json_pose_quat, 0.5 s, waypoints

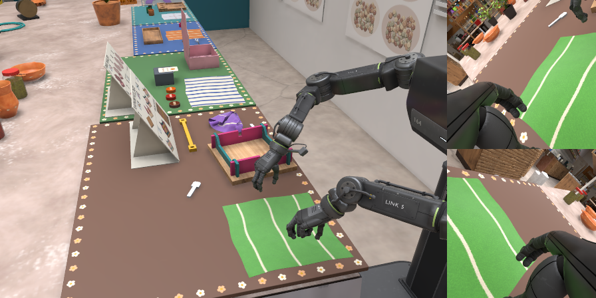R 581 -139 82, 0 1 -100, 94 34 1, 50, tips 12 8 104, 20 71 106, 6 71 106, -8 34 56, -18 33 50. L 561 133 106, 1 -2 -100, -93 36 -2, 50, tips 13 -8 105, 20 -70 105, 5 -70 105, -8 -34 55, -19 -34 49. Base. Camera 929 833 851, -17 -84 -52, -98 22 -2
{"right": {"position": [0.581, -0.139, 0.082], "rotation": [0.003, -0.574, -0.819, -0.005], "gripper": 0.050, "thumb": [0.012, 0.008, 0.104], "index": [0.020, 0.071, 0.106], "middle": [0.006, 0.071, 0.106], "ring": [-0.008, 0.034, 0.056], "little": [-0.018, 0.033, 0.050]}, "left": {"position": [0.561, 0.133, 0.106], "rotation": [0.001, 0.567, -0.823, 0.014], "gripper": 0.050, "thumb": [0.013, -0.008, 0.105], "index": [0.020, -0.070, 0.105], "middle": [0.005, -0.070, 0.105], "ring": [-0.008, -0.034, 0.055], "little": [-0.019, -0.034, 0.049]}, "base": [0.000, 0.000, 0.000]}

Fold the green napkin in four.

{"right": {"position": [0.589, -0.136, 0.041], "rotation": [0.000, -0.596, -0.803, 0.001], "ring": [-0.008, 0.034, 0.055]}, "left": {"position": [0.581, 0.120, 0.042], "rotation": [0.000, 0.621, -0.784, 0.001], "middle": [0.005, -0.071, 0.105], "little": [-0.018, -0.034, 0.049]}}
